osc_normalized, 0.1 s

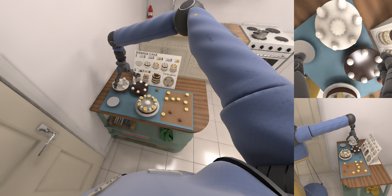R 873 65 960, -1 -1 -100, 54 -84 0, 152, tips 0 -103 170, 15 101 172, -15 101 172. Base. Head -8 51. Camera 134 -13 1635, 62 -9 -78, -14 -99 0

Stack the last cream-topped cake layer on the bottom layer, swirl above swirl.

[0.049, 0.048, -0.009, 0.000, -0.001, -0.047, -1.00, 0.000, 0.000, 0.000, 0.000, 0.000, 0.000, 0.000, 0.000, 0.000, 0.000, 0.000, 0.000, 0.000, 0.000]
